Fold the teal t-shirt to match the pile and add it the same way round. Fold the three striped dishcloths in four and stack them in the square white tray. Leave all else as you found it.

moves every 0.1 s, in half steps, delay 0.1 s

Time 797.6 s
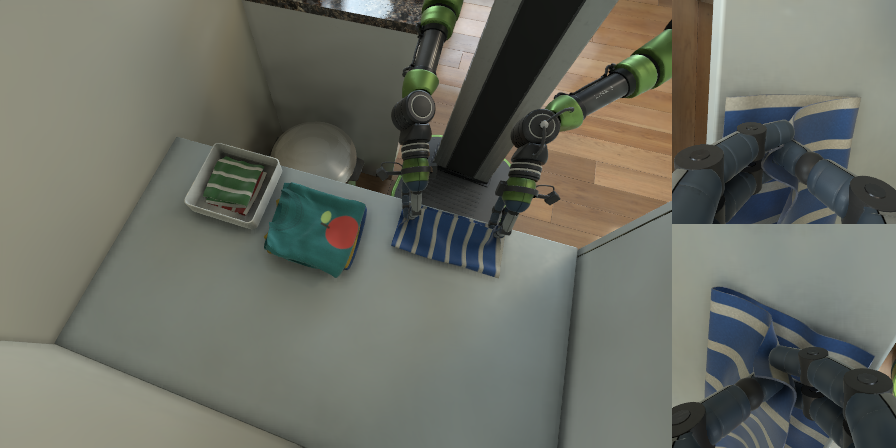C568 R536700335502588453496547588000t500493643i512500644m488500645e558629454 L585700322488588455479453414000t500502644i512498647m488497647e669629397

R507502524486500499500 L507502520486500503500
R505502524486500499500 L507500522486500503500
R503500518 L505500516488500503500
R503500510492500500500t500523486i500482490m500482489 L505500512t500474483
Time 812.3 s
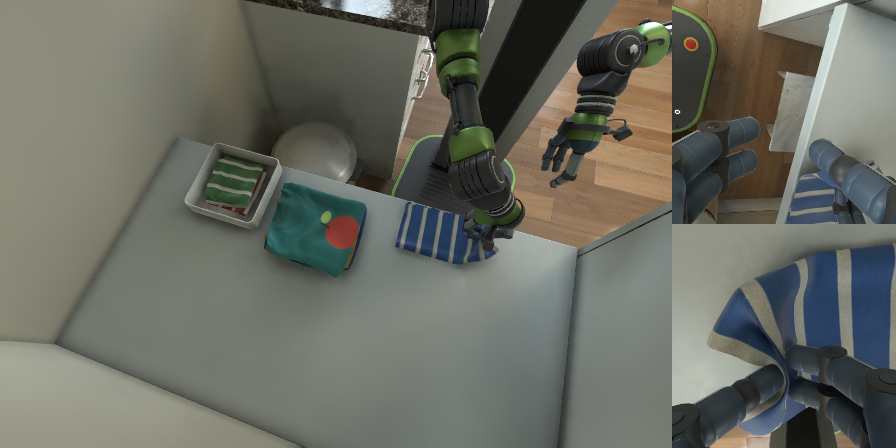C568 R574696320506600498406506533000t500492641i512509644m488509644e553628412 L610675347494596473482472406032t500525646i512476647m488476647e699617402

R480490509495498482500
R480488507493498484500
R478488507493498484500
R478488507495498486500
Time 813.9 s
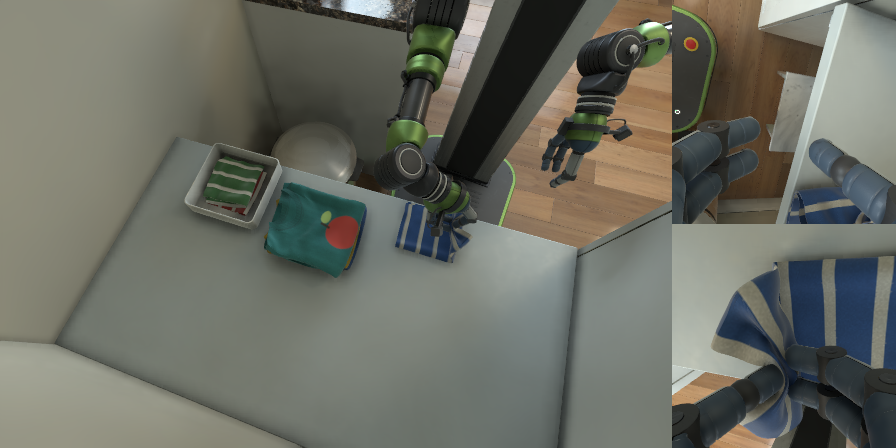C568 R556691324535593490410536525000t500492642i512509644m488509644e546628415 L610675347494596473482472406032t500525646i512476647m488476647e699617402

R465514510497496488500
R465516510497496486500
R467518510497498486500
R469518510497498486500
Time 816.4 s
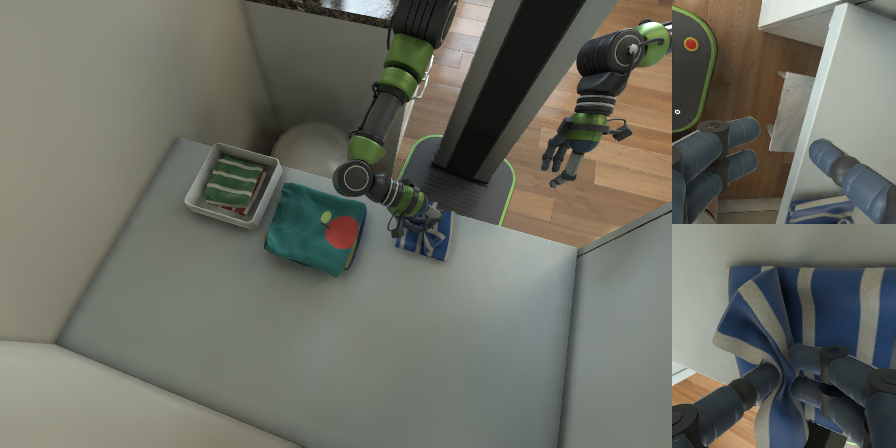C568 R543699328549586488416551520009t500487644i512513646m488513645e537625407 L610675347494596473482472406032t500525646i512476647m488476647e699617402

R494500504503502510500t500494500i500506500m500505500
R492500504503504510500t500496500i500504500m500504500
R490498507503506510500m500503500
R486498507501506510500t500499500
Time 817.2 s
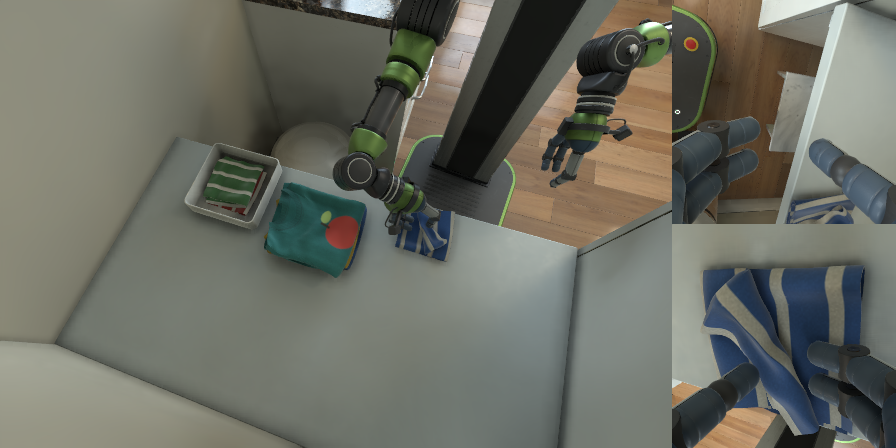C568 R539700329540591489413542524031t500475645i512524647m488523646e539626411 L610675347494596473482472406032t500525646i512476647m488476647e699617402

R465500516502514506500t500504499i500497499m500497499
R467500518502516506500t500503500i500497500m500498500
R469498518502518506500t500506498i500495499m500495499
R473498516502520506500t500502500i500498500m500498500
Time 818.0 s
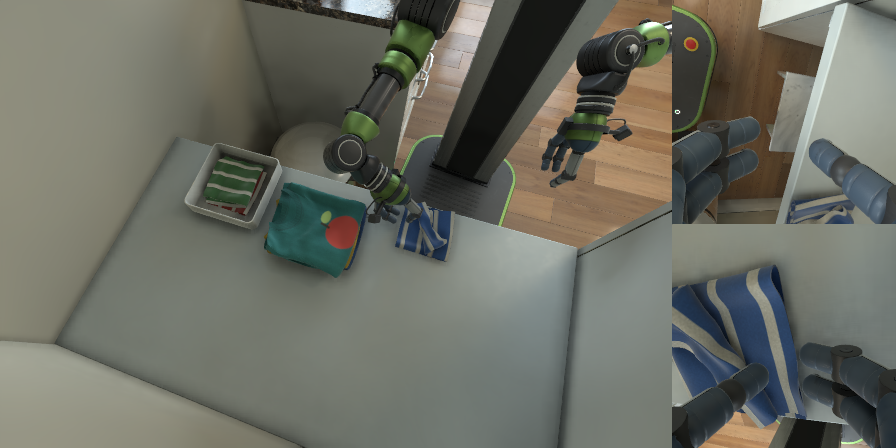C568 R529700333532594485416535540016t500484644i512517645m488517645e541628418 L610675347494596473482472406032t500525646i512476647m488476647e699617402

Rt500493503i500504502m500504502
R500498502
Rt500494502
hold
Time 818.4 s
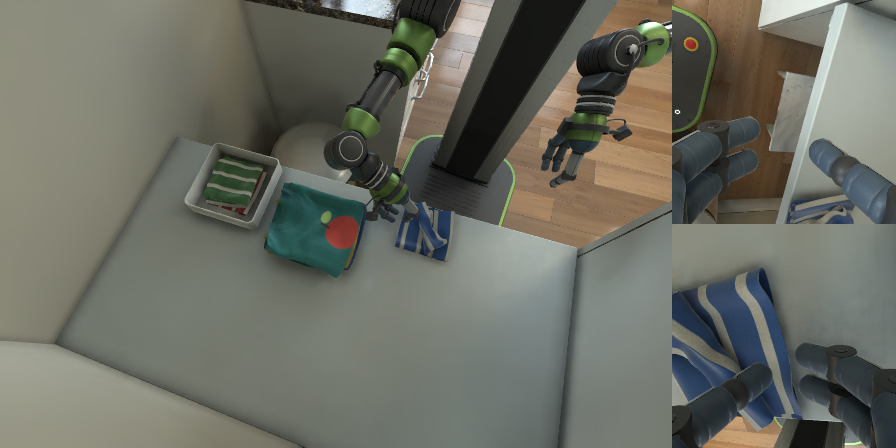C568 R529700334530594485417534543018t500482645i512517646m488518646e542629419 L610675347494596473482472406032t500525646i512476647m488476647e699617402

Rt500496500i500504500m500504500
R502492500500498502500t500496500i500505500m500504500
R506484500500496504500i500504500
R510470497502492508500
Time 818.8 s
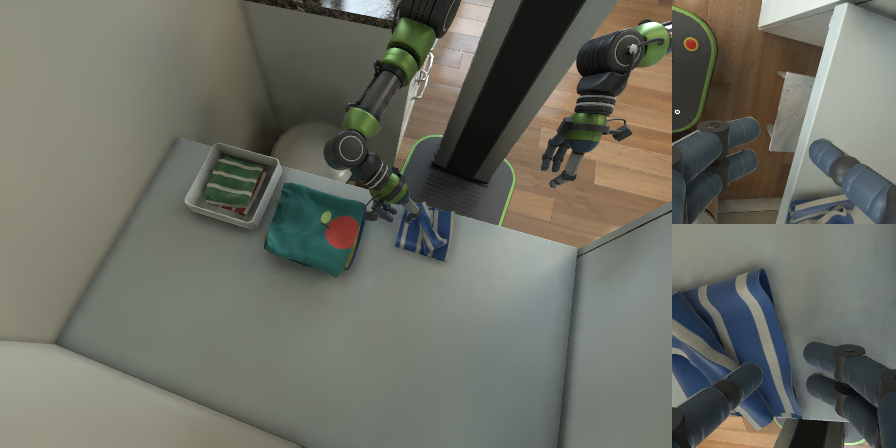C568 R529700333530594485416534543028t500477645i512522647m488522647e542629419 L610675347494596473482472406032t500525646i512476647m488476647e699617402

R516458495505488512500t500496500i500504500m500504500
R521454489507484516500t500493500i500507500m500507500
R527456486507482520500
R531466484507480522500
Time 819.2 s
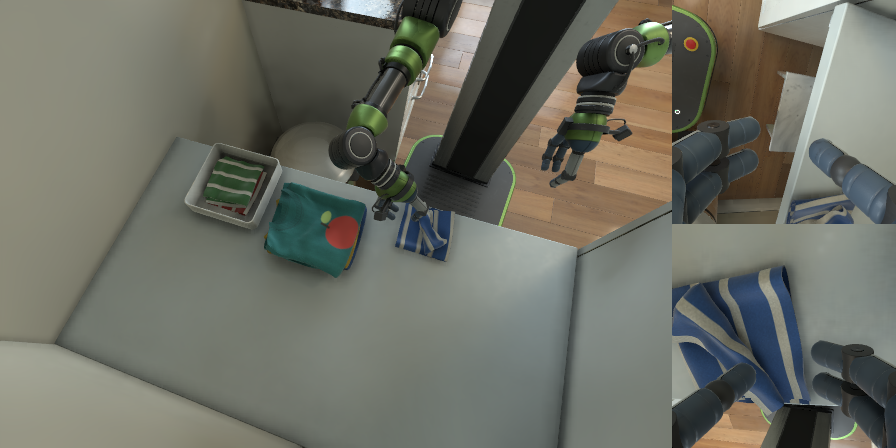C568 R531694332525596489412527538038t500472646i512527647m488527647e543629419 L610675347494596473482472406032t500525646i512476647m488476647e699617402

R535474482507478524500m500502500
R537480482507478524500
R539484480506478526500
R541488480506478526500
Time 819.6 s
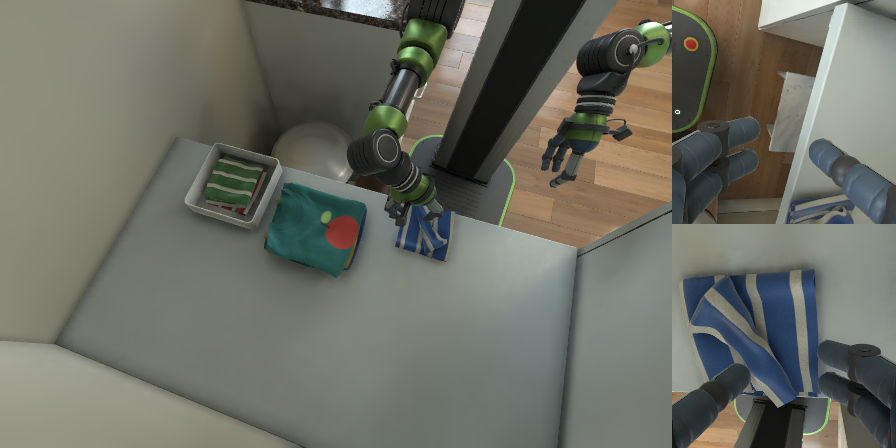C568 R536690330513599495405514529043t500469646i512530647m488530647e544628417 L610675347494596473482472406032t500525646i512476647m488476647e699617402

R541490478506478526500
R541490478505476524500
R541492478505476524500t500497500i500503500m500503500
R539494480505478524500
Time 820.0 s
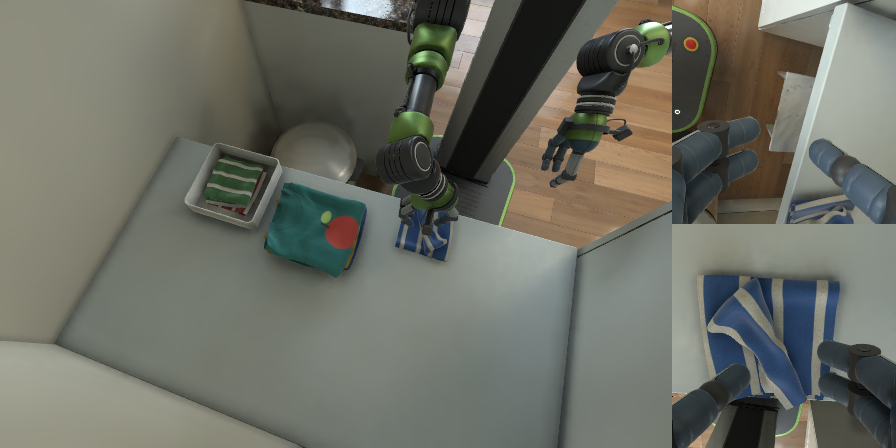C568 R542689326500600499401500517043t500469646i512530647m488530647e546628413 L610675347494596473482472406032t500525646i512476647m488476647e699617402

R539498482504478526500t500497500
R537498480502480526500
R537502482500480526500
R537504480500480526500
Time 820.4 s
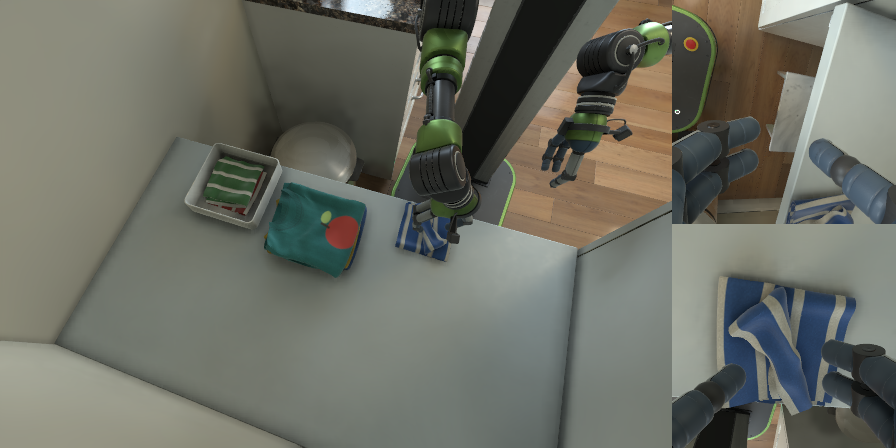C568 R547689323486599500401486505049t500466645i512532647m488532647e549627409 L610675347494596473482472406032t500525646i512476647m488476647e699617402

R537508480500480528500
R535510480498480528500
R531514482498480528500
R527518486498480526500
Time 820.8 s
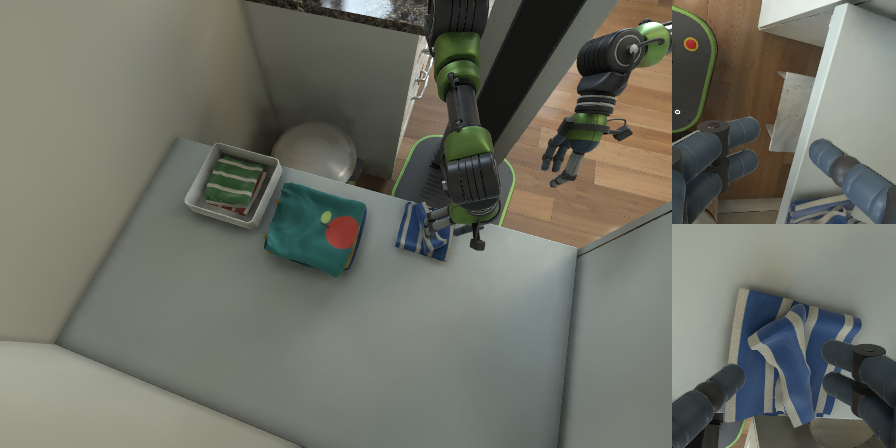C568 R552690319472596498404472495049t500466645i512532647m488532647e552626406 L610675347494596473482472406032t500525646i512476647m488476647e699617402

R521520491498480526500
R514528495499484520500
R506532500499490514500
R502532502
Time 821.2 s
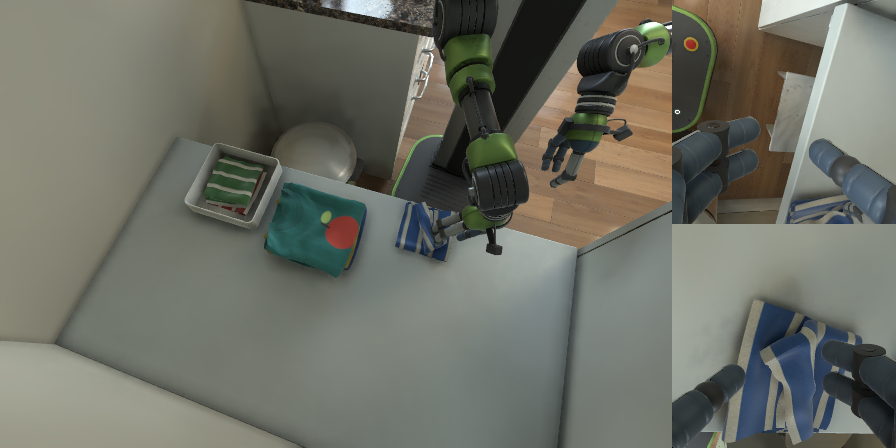C568 R555694317460591494410459486049t500466645i512532647m488532647e555625404 L610675347494596473482472406032t500525646i512476647m488476647e699617402

R500526502
R500516502
hold
hold
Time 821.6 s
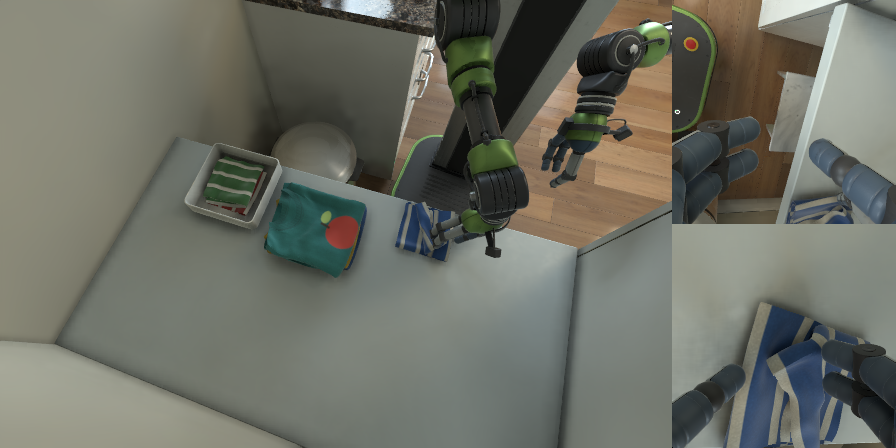C568 R555698317458591493411458485049t500466645i512532647m488532647e556625403 L610675347494596473482472406032t500525646i512476647m488476647e699617402

hold
R492502504
R484502505
R476504505
R476502503
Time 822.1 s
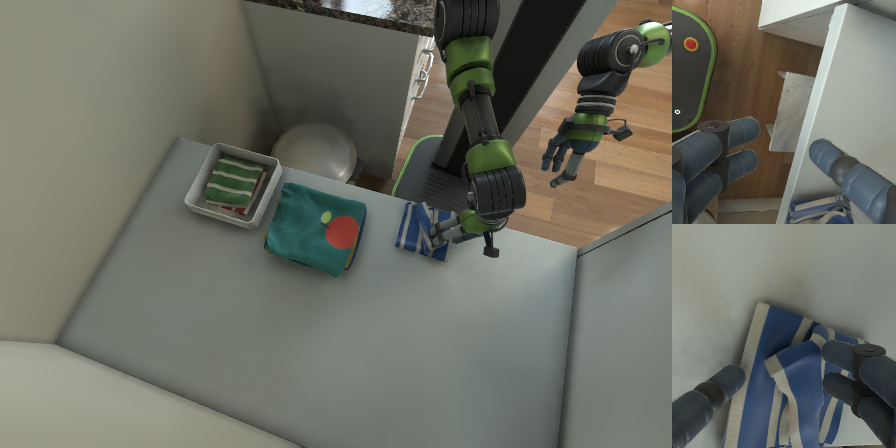C568 R554698317458591493411458485049t500466645i512532647m488532647e555625403 L610675347494596473482472406032t500525646i512476647m488476647e699617402

R476500503
R480498503
R484496503
R488492501
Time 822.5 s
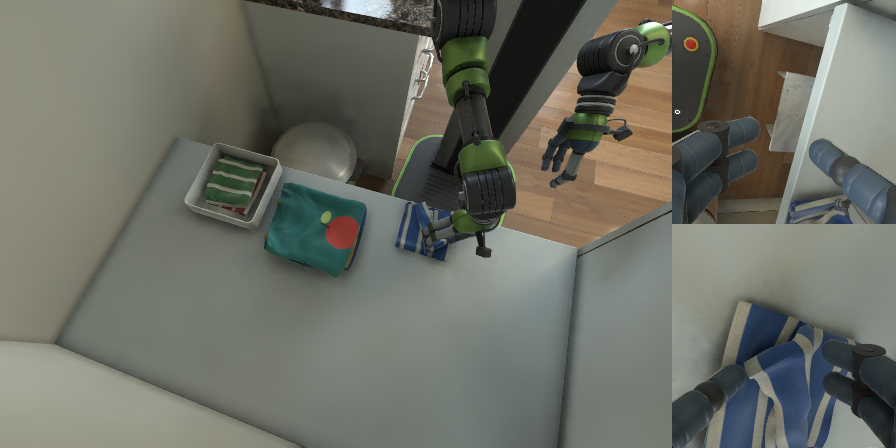C568 R551698318458591493411458485049t500466645i512532647m488532647e554625404 L610675347494596473482472406032t500525646i512476647m488476647e699617402

R490488501
R492484500
R492480500
R490478503
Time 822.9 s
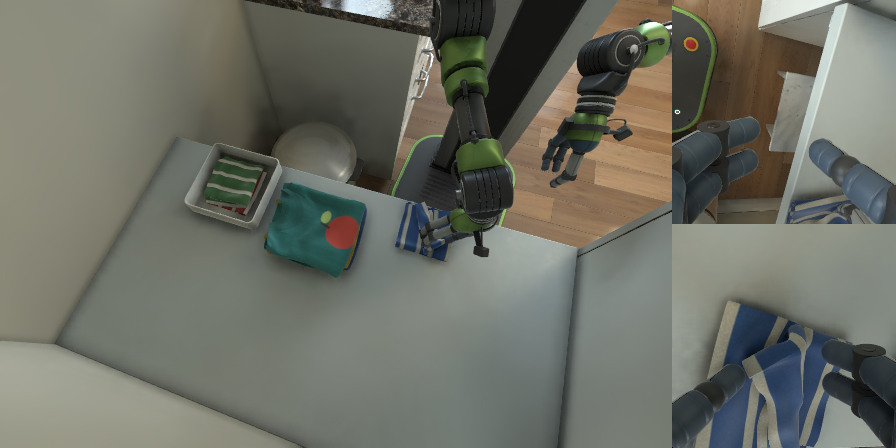C568 R549697317458591493411458485049t500466645i512532647m488532647e554625404 L610675347494596473482472406032t500525646i512476647m488476647e699617402

R488476503
R486476503
R482476501
R480478501
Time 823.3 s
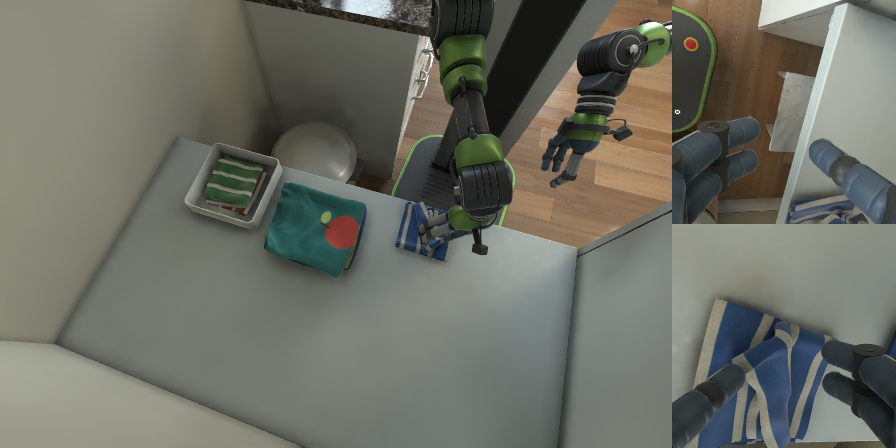C568 R548693317458591493411458485049t500466645i512532647m488532647e553625405 L610675347494596473482472406032t500525646i512476647m488476647e699617402

hold
hold
R496496502
hold
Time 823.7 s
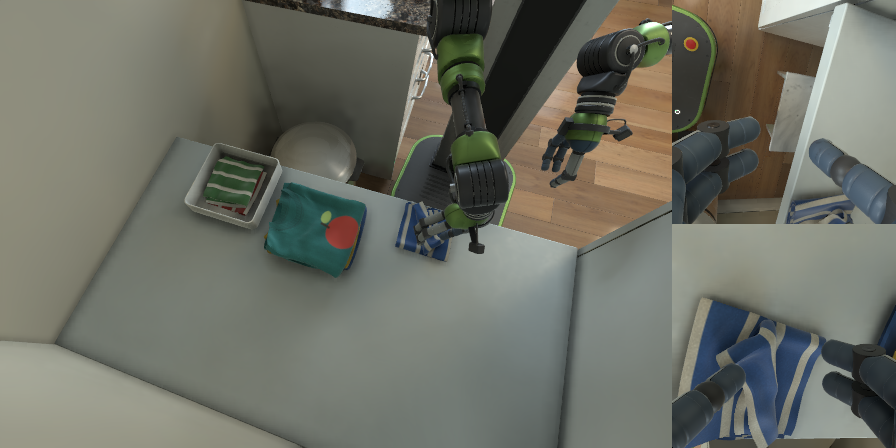C568 R545691317458591493411458485049t500466645i512532647m488532647e553625405 L610675347494596473482472406032t500525646i512476647m488476647e699617402

hold
R500498502498502498500t500505500i500495500m500495500
R502498502496506498500
R504496502492516494500t500505500
R508496504488524493500t500507499i500494499m500495499
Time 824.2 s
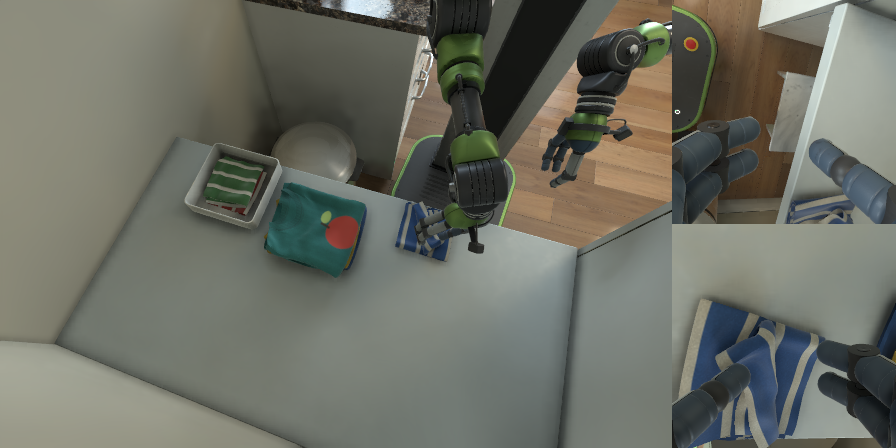C568 R545691317459591493410458487042t500470646i512529647m488529647e553625405 L610675347494596473482472406032t500525646i512476647m488476647e699617402

R510496503483532489500t500501500i500499500m500499500
R510496503481536487500
R510496503479540487500
R510496503479540487500
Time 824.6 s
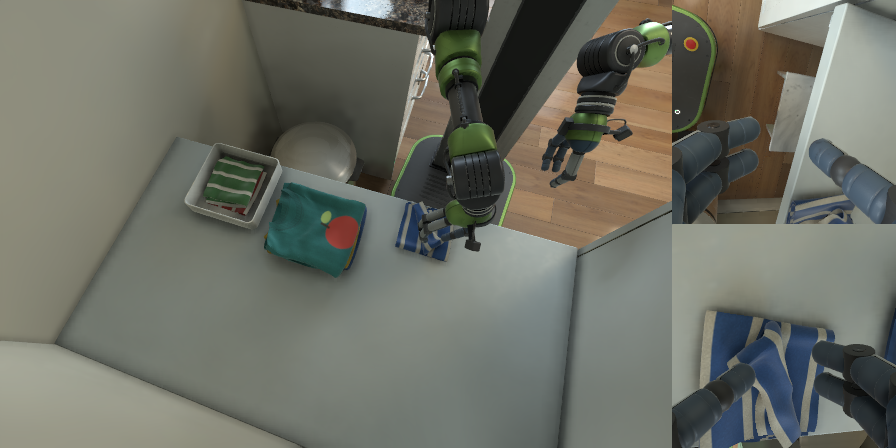C568 R547691317463592492407463505037t500472645i512527647m488527647e553627409 L610675347494596473482472406032t500525646i512476647m488476647e699617402

R512498505477540485500
R512498505477540487500t500504500i500495500m500496500
R512500507475540489500t500504499i500496499m500497499
R512500505476540493500t500514496i500489497m500489497
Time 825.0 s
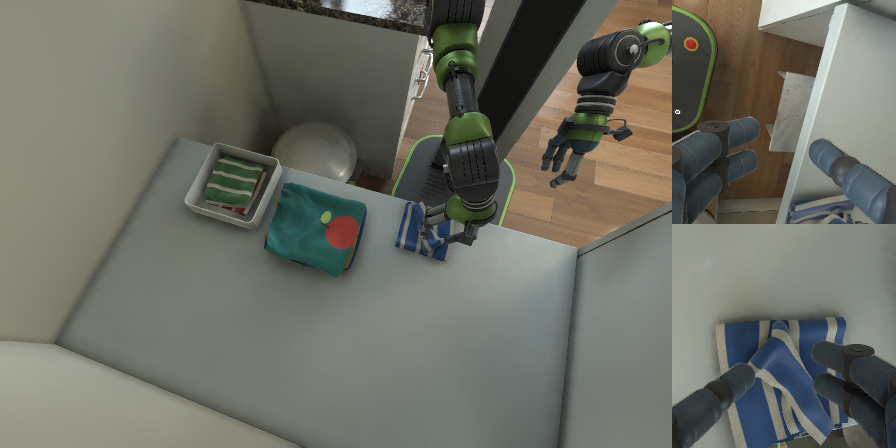C568 R549690318467594489409471529034t500473645i512525647m488525647e552628415 L610675347494596473482472406032t500525646i512476647m488476647e699617402

R514500507474540498500t500503499i500497499m500497499
R516502507474538502500t500511497i500491498m500491498
R516506507472540506500t500496502i500503501m500502501
R517510509474540506500
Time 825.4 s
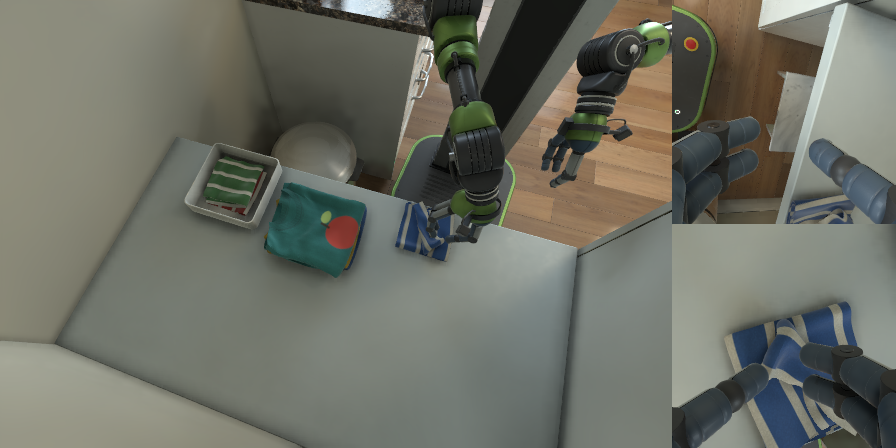C568 R551691318465592484417478552017t500483643i512517645m488518645e553630422 L610675347494596473482472406032t500525646i512476647m488476647e699617402

R514510507472540508500i500505502m500504502
R514514507472538506500
R512516505472538508500m500501501
R510520505474538506500
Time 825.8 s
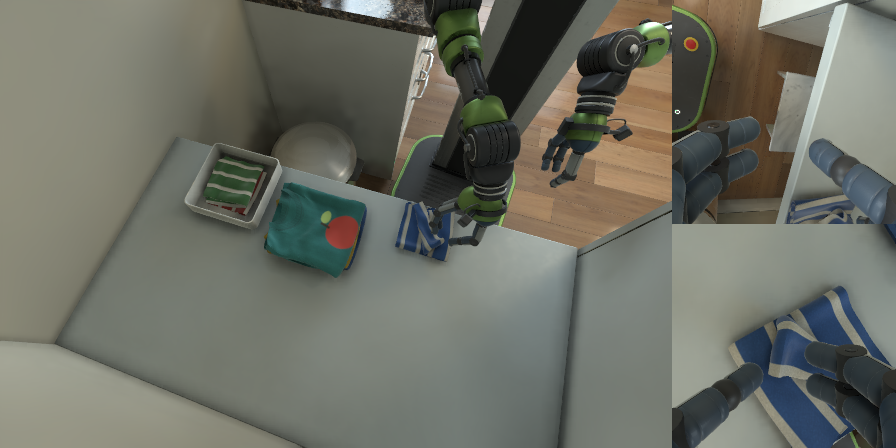C568 R553692319458588479431484571027t500478645i512522647m488522647e554630427 L610675347494596473482472406032t500525646i512476647m488476647e699617402

R506522502476534505500
R502528500480526503500
R496530498486518503500
R488528497
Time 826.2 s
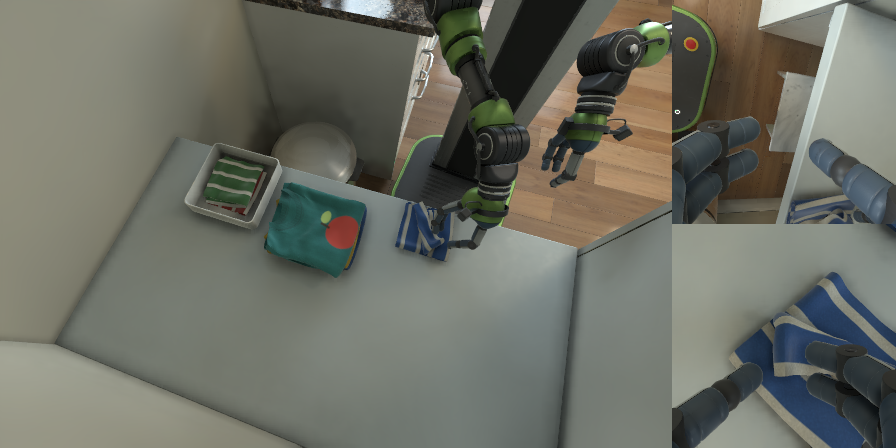C568 R554696319452585477445491583027t500477645i512522647m488522647e554631429 L610675347494596473482472406032t500525646i512476647m488476647e699617402

R486524497
R486518497
R490516497
R494510496
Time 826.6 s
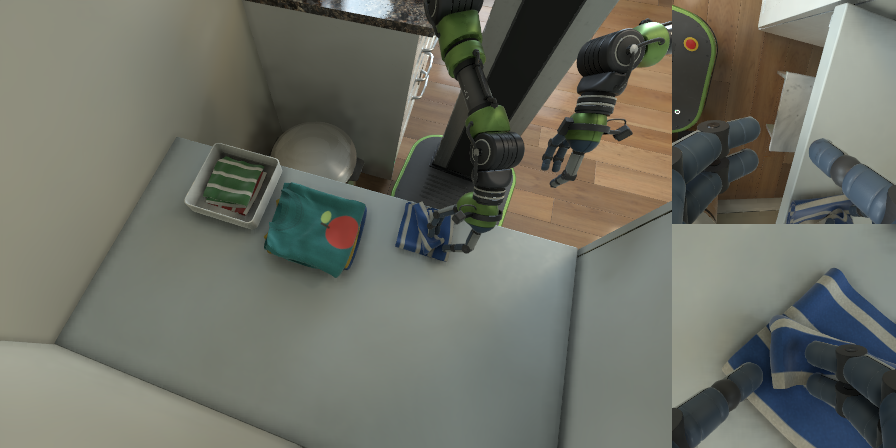C568 R552700318451584477448493585027t500477645i512522647m488522647e554630428 L610675347494596473482472406032t500525646i512476647m488476647e699617402

R496506500
hold
R498500502
Rt500502501i500497500m500497500
Rt500505499i500495499m500495499
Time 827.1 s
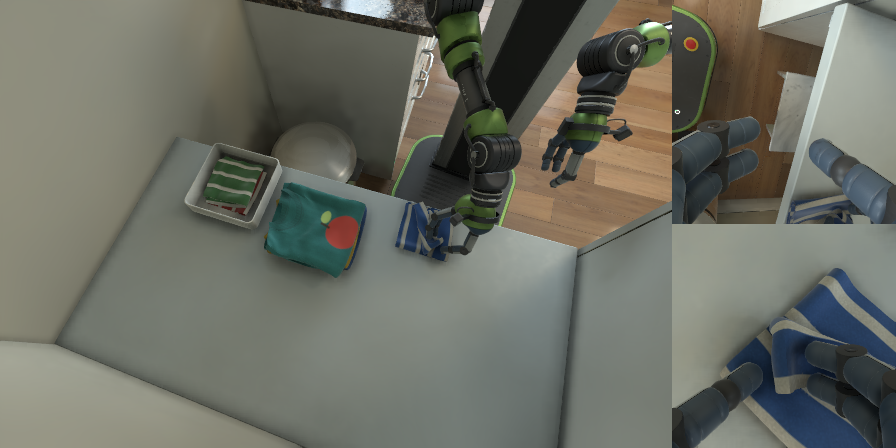C568 R551701318451584477448493585027t500477645i512522647m488522647e554630428 L610675347494596473482472406032t500525646i512476647m488476647e699617402

Rt500502500i500497500m500498500
Ri500499500
Rt500502500i500498500m500498500
Rt500505499i500496499m500496499
Rt500502500i500498500m500498500
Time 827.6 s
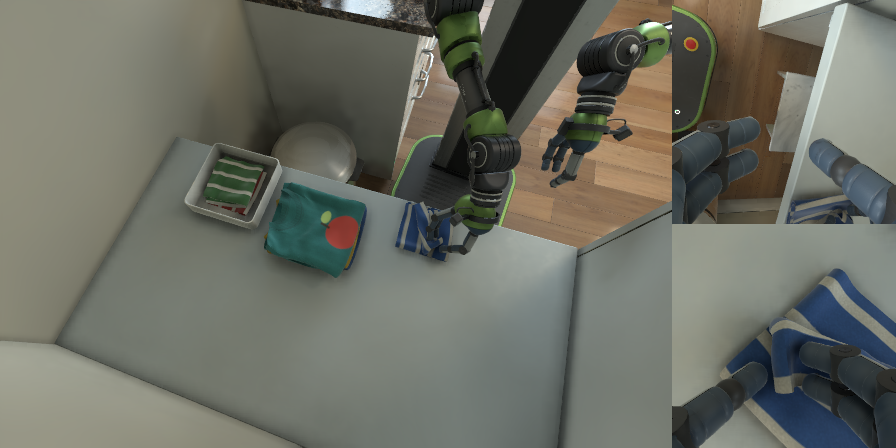C568 R551701318451584477448493585020t500481645i512518647m488518647e554630428 L610675347494596473482472406032t500525646i512476647m488476647e699617402

R500498502t500505499i500495499m500495499
Rt500501501i500498501m500498501
Rt500506498i500495499m500495499
Rt500514494i500489496m500489496
Rt500517492i500487494m500486494
